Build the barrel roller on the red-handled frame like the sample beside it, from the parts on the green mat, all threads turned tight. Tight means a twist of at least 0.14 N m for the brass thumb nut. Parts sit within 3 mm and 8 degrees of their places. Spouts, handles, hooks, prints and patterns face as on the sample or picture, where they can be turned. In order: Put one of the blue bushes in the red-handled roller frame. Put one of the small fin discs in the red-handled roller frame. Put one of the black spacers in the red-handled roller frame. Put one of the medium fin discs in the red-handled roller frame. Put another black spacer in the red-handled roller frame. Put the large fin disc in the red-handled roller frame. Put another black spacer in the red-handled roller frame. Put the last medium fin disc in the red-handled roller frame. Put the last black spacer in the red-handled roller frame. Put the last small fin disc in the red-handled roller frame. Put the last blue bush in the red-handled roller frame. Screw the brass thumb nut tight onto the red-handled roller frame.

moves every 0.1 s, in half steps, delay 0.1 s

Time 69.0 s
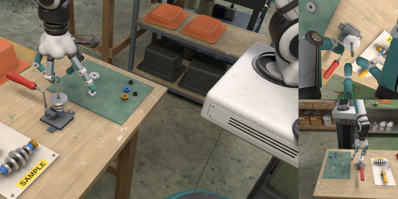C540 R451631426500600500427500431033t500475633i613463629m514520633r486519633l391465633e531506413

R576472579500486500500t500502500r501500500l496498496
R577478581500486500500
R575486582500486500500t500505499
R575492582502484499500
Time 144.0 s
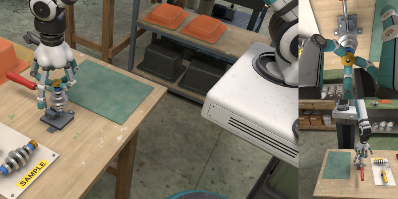C540 R447639422500600500600500508023t500480632i590470645m511516632r488516632l411471645e526512412

Rt500501500m499499500r501499500
Rt500500501m501500500r501500500
R504496498500498500500t500499500r500501500
Rm500501500
R503498501500498500500t500499499m500501499
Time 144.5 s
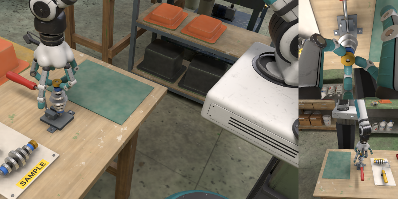C540 R447639421500600500600500509025t500479633i590470645m513516632r488517633l411471645e526512412

R503498501t500497500m501503500r498502500
R503498501500498500500t500496500m502503500
R503498501500494500500t500498500i501500499r498503500l498499499
R503498501500476500500t500499500i512496493r499502500l488496493
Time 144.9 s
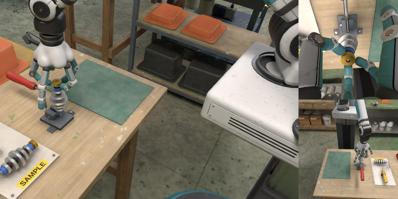C540 R447639421500600500599500510030t500476632i590470645m513519632r486518633l411471645e526512412

R503498501500452500500i513496492l484495490
R503498501500426500500i515495490l484495489
R503496501500406500500i512496491l488496491
R504496498498396501500i510497492l492497493
